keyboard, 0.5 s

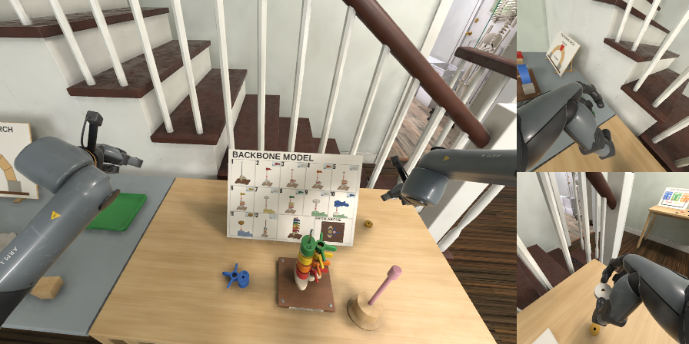R 433 517 511, -21 85 48, 95 8 29, 16, tips 17 23 107, 26 68 109, 6 44 68, -13 41 60. L -326 337 465, 43 64 64, 88 -11 -47, 26, tips 17 -17 108, 27 -76 110, 6 -44 75, -13 -41 66. Base. Head 3 39. Camera 1421, 0 63 77, 100 0 0

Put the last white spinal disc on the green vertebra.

R> a86 r44 s58 q20 x15 thumb 0 1 0 index 0 -1 0 middle 0 0 -2 ring 0 1 -1
